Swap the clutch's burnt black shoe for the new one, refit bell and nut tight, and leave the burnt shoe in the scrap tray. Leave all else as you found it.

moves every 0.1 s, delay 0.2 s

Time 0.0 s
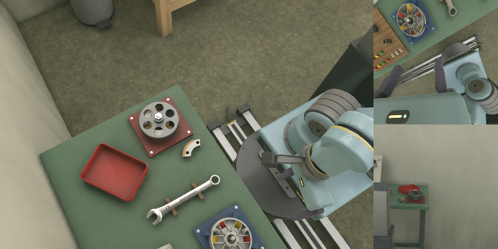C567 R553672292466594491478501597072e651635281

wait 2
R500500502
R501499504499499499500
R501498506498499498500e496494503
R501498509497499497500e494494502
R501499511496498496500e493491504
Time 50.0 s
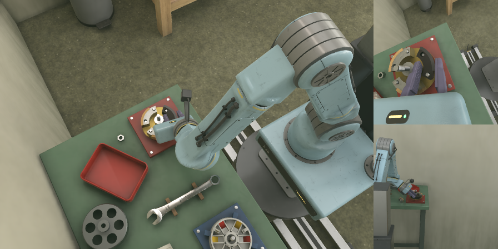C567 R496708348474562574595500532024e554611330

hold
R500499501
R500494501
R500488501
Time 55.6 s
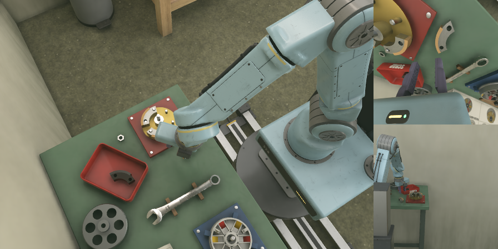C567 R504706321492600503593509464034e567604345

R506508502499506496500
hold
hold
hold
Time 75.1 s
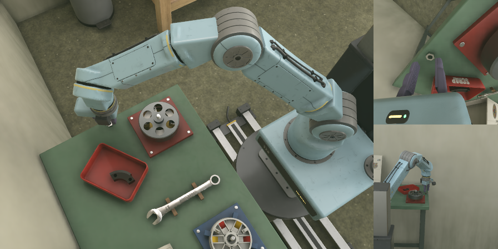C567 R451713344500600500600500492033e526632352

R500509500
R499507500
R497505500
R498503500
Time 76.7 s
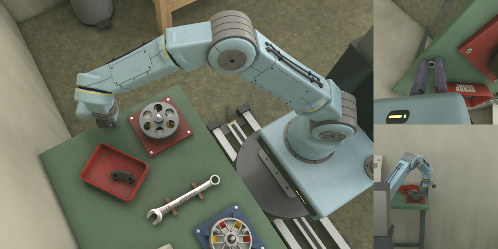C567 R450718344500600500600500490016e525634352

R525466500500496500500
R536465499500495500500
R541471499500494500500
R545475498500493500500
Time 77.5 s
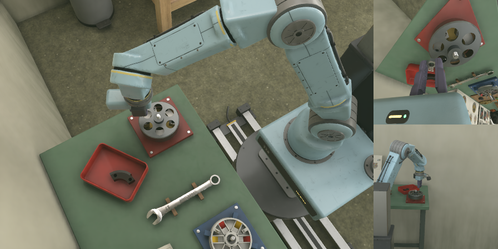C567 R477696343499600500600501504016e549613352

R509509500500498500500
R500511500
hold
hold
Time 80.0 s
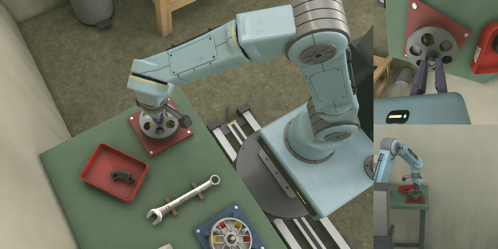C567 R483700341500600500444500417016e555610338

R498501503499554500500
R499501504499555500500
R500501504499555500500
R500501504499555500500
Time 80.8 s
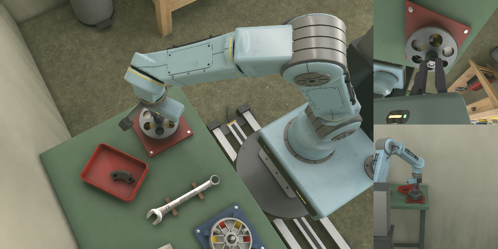C567 R483700344500600500417500556016e554611330

R502501501499540500500
R501501500500519500500
hold
hold
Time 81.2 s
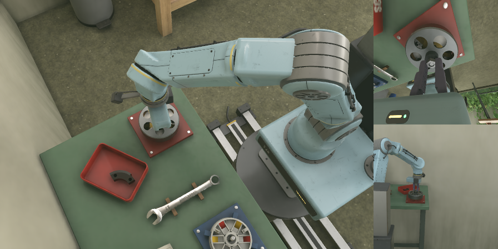C567 R484700344499600500481500598016e554612323

R499500502500500500510
R499500503500496500509
R497500502500475500500
R496499499500453500500
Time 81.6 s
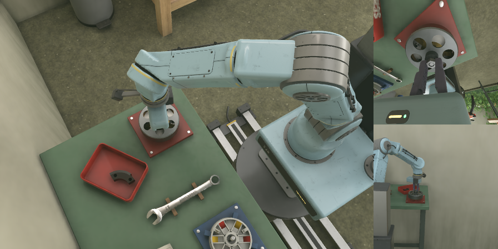C567 R484700345500600500482500598019e554612324

R495499498501444500500
R496500496501442500500
R497500495500443500500
R498500495500442500500
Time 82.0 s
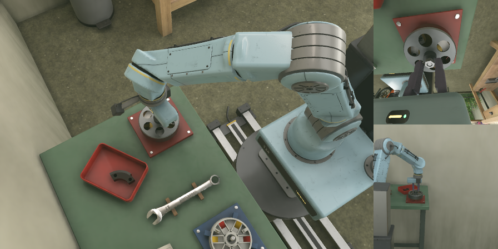C567 R482700344500600500424500565025e553611329

R499500494500443500500
R501500494500444500500e502498515
R502499495500444500500
R503499496500445500500
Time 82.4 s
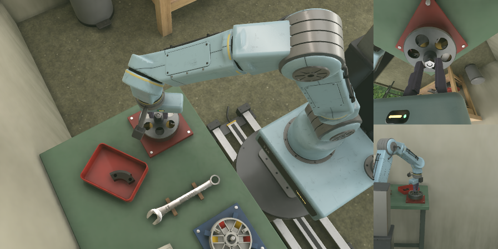C567 R481700342500600500401500483025e554611335

R503500496500445500500
R504501497500447501500
R505501498500446501500
R506500499501445500500
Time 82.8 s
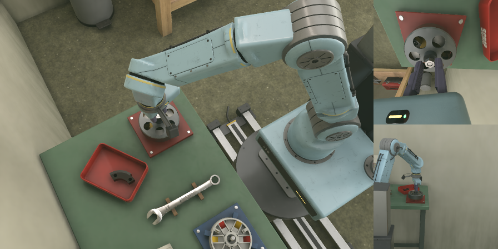C567 R483700340500600500447500416025e555610340

R505499500501446500500
R505500501500448500500
R505500502500447500500
R504500503500448500500
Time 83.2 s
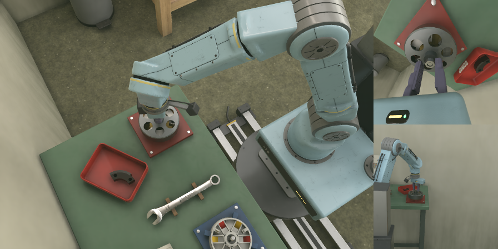C567 R485700340500600500526500403025e557609344

R503500503500449501500
R503500504500449501500
R502500505500447500500
R501500505500449500500
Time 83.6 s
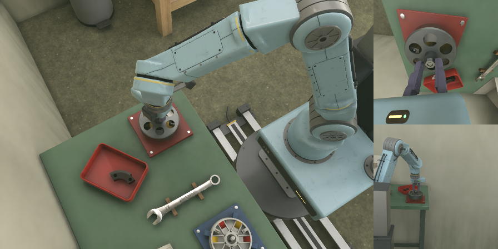C567 R487700341500600500587500451025e558608348

R500500505500448500500
R499500505501447500500e498502515
R498501505501448500500
R498500504500464500500
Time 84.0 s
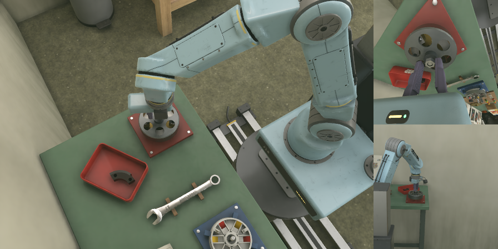C567 R487700343500600500596500527025e558609354

R499500501499485500500
R500500500
R500500500500500500500
hold
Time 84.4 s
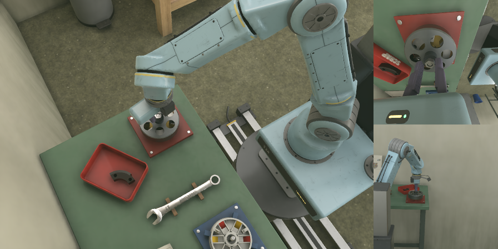C567 R486700344500600500576500565025e557610357

R500500500500500500475
R499500499
R498500498500501500500
R499500497500516500500
R501500497500537500500
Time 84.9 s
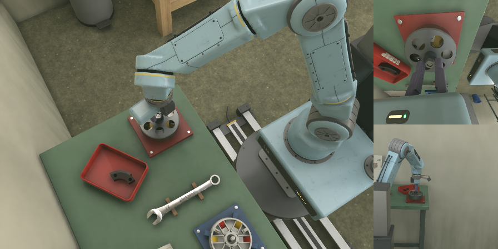C567 R486700344500600500576500565017e557610356

R501500497500549500500
R501500496500552500500
R500500496500552500500
R499500496500551500500
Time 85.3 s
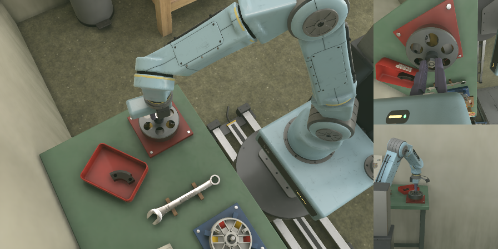C567 R486700343500600500599500514016e557609352

R498500496499553500500
R498500497499553500500
R497500497500552500500
R497500498500552500500
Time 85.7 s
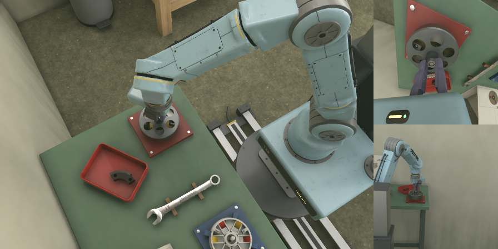C567 R486700341500600500579500439016e557609347

R496500498499552500500
R496500499499554500500
R496500500500553500500
R496500501500554499500
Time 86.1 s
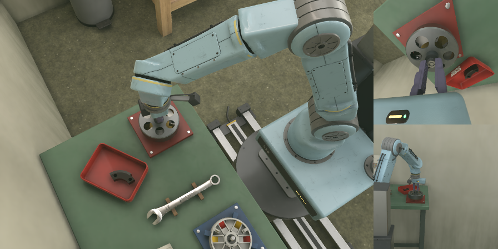C567 R485700340499600500511500401016e556609342

R496500502499554500500
R496500502499555500500
R497500503499555500500
R498500503499554500500
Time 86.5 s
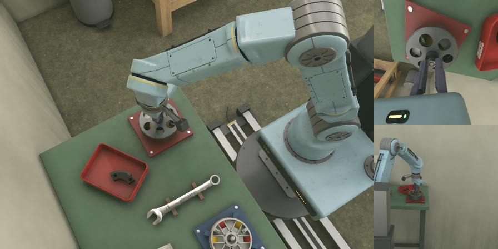C567 R483700341500600500435500424016e555610337

R498501504500554500500
R499501504500555500500e498502493
R500501504499556500500e499501493
R501501504499558500500
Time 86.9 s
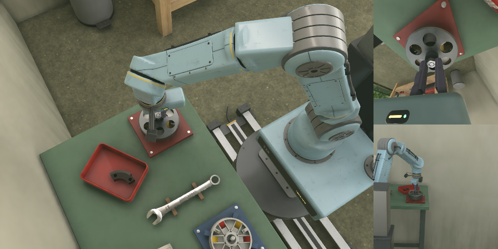C567 R482700342500600501400500496016e554611333

R502501504499557500500
R502501503499556500500
R503501502500558499500
R503501502500549500500
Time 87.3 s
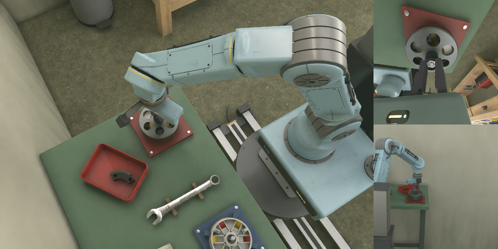C567 R483700344500600500433500574016e554611328

R501501501500525500500
hold
R500501500
hold
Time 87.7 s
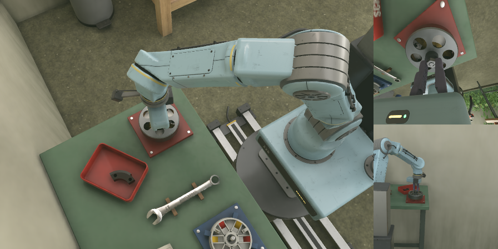C567 R484700344500600500482500598016e554612324

R500501501500500500510
R499501502500500500509
R499501503500491500500
R496501502500468500500
R495500501500449500500
R495500498500442501500
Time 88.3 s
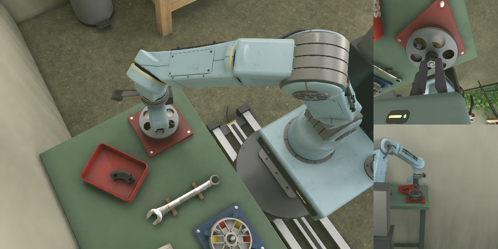C567 R484700344500600500478500598016e554612324

R497500495500441501500
R497500495501442500500
R498500495501443500500
R500500494500442500500
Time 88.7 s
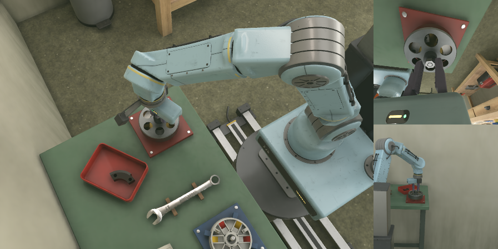C567 R482700344500600500409500541025e553611331

R501500495500443500500
R502499495500444500500
R503499495500444500500
R504500496500446501500
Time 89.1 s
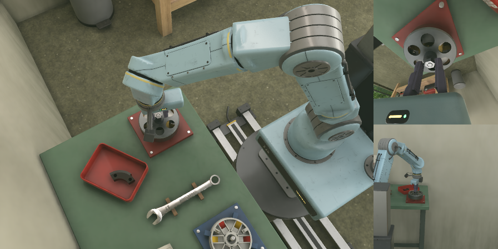C567 R482700341500600500410500457025e554610336

R504501497500446501500
R505500499501445500500
R505500499501445500500
R505500500500447500500e504498514
